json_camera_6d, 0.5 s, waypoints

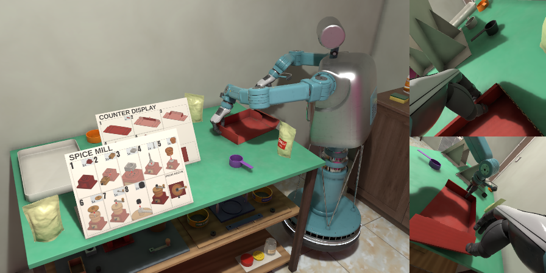R 316 -212 2027, -10 88 46, -94 6 -33, 35, tips 15 22 125, 21 72 125, 4 72 125. L 73 -28 1901, 12 80 59, 76 -45 47, 2, tips 14 -28 124, 20 -44 123, 4 -45 125. Base. Camera 936, 2 -87 -49
{"right": {"position": [0.316, -0.212, 2.027], "rotation": [0.320, 0.465, -0.825, -0.942, 0.064, -0.330], "gripper": 0.035, "thumb": [0.015, 0.022, 0.125], "index": [0.021, 0.072, 0.125], "middle": [0.004, 0.072, 0.125]}, "left": {"position": [0.073, -0.028, 1.901], "rotation": [-0.641, -0.394, 0.659, 0.759, -0.455, 0.466], "gripper": 0.002, "thumb": [0.014, -0.028, 0.124], "index": [0.020, -0.044, 0.123], "middle": [0.004, -0.045, 0.125]}, "base": [0.000, 0.000, 0.000]}

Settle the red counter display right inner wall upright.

{"right": {"position": [0.323, -0.176, 2.052], "rotation": [0.638, 0.390, -0.664, -0.709, -0.041, -0.705], "gripper": 0.035, "thumb": [0.016, 0.023, 0.124], "index": [0.021, 0.072, 0.125], "middle": [0.004, 0.073, 0.125]}, "left": {"position": [0.073, -0.022, 1.904], "rotation": [-0.641, -0.388, 0.662, 0.758, -0.454, 0.469], "gripper": 0.000, "thumb": [0.018, -0.045, 0.119], "index": [0.020, -0.041, 0.121], "middle": [0.004, -0.043, 0.124]}, "base": [0.000, 0.000, 0.000]}
